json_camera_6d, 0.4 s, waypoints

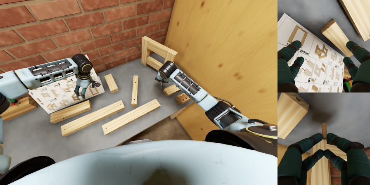R 171 -101 705, 12 6 99, -95 -27 13, 5, tips 18 -9 132, 19 13 131, -19 7 130, -19 -7 130. L -338 -14 618, -34 55 76, -27 72 -64, 84, tips 18 50 131, 19 -50 131, -19 -50 131, -19 50 131. Base. Camera 1449, 0 -51 -86
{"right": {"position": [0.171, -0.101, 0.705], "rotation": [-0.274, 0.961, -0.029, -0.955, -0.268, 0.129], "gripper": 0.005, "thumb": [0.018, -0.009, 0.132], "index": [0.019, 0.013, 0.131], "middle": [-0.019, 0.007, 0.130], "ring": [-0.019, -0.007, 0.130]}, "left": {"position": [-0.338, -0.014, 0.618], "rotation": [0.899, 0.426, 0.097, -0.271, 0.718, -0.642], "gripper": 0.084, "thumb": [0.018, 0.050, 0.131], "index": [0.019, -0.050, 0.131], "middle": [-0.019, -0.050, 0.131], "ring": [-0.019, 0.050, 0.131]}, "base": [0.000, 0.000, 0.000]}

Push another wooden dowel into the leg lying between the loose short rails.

{"right": {"position": [0.061, -0.119, 0.715], "rotation": [-0.263, 0.964, -0.028, -0.955, -0.256, 0.150], "gripper": 0.000, "thumb": [0.018, -0.003, 0.129], "index": [0.020, 0.002, 0.126], "middle": [-0.019, 0.001, 0.127], "ring": [-0.019, 0.000, 0.127]}, "left": {"position": [-0.338, -0.014, 0.618], "rotation": [0.902, 0.421, 0.097, -0.266, 0.717, -0.644], "gripper": 0.084, "thumb": [0.018, 0.050, 0.131], "index": [0.019, -0.050, 0.131], "middle": [-0.019, -0.050, 0.131], "ring": [-0.019, 0.050, 0.131]}, "base": [0.000, 0.000, 0.000]}
